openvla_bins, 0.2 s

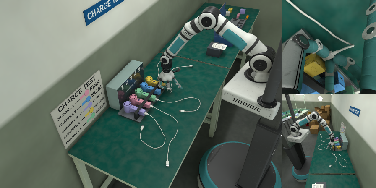R 184 -47 1844, 7 76 65, -48 60 -65, 11, tips 0 -13 132, 97 -32 142, 10 11 132, -6 11 132, -89 -30 145. Base. Camera 1218, -7 -76 -65

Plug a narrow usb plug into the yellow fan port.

128 128 128 128 128 128 0 128 128 128 128 128 128 127 128 128 131 130 128 128 128 128 128 128 128
